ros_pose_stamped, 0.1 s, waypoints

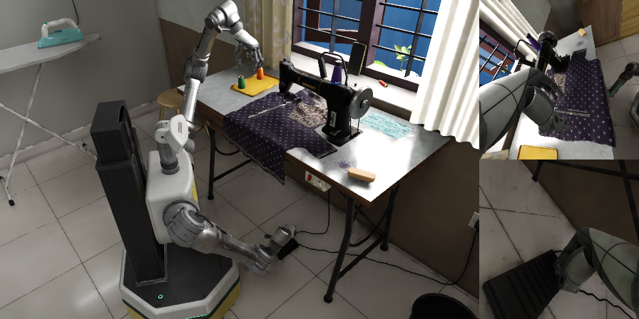R 589 158 53, 17 10 -98, 52 84 18, 0, tips 23 48 87, 19 51 134, 6 47 80, -11 44 71. L 425 333 1009, -8 5 -100, -85 52 10, 50, tips 13 -18 134, 26 -83 135, 7 -84 135, -11 -43 71. Base. Camera 165 -1117 1607, 11 79 -60, 98 -17 -5
right_pose: {position: {x: 0.5886, y: 0.1577, z: 0.0527}, orientation: {x: 0.278, y: 0.955, z: 0.074, w: 0.070}}
right_gripper: {position: 0.0000}
right_thumb: {thumb_x: 0.0225, thumb_y: 0.0479, thumb_z: 0.0870}
right_index: {index_x: 0.0186, index_y: 0.0515, index_z: 0.1344}
right_middle: {middle_x: 0.0063, middle_y: 0.0467, middle_z: 0.0800}
right_ring: {ring_x: -0.0107, ring_y: 0.0435, ring_z: 0.0714}
left_pose: {position: {x: 0.4250, y: 0.3329, z: 1.0091}, orientation: {x: 0.489, y: -0.871, z: -0.042, w: 0.024}}
left_gripper: {position: 0.0497}
left_thumb: {thumb_x: 0.0132, thumb_y: -0.0177, thumb_z: 0.1337}
left_index: {index_x: 0.0255, index_y: -0.0834, index_z: 0.1352}
left_middle: {middle_x: 0.0065, middle_y: -0.0837, middle_z: 0.1352}
left_ring: {ring_x: -0.0107, ring_y: -0.0435, ring_z: 0.0709}
base: {forward: 0.0000, left: 0.0000, turn_left: 0.000}

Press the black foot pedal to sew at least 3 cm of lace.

right_pose: {position: {x: 0.5833, y: 0.1472, z: 0.0854}, orientation: {x: 0.275, y: 0.956, z: 0.072, w: 0.070}}
right_thumb: {thumb_x: 0.0228, thumb_y: 0.0484, thumb_z: 0.0876}
right_index: {index_x: 0.0177, index_y: 0.0535, index_z: 0.1355}
right_middle: {middle_x: 0.0062, middle_y: 0.0470, middle_z: 0.0805}
right_ring: {ring_x: -0.0105, ring_y: 0.0436, ring_z: 0.0716}
left_pose: {position: {x: 0.4254, y: 0.3331, z: 1.0090}, orientation: {x: 0.483, y: -0.874, z: -0.042, w: 0.022}}
left_gripper: {position: 0.0498}
left_thumb: {thumb_x: 0.0137, thumb_y: -0.0174, thumb_z: 0.1337}
left_index: {index_x: 0.0255, index_y: -0.0832, index_z: 0.1353}
left_middle: {middle_x: 0.0073, middle_y: -0.0840, middle_z: 0.1352}
left_ring: {ring_x: -0.0107, ring_y: -0.0435, ring_z: 0.0710}
base: {forward: 0.0002, left: 0.0001, turn_left: 0.001}
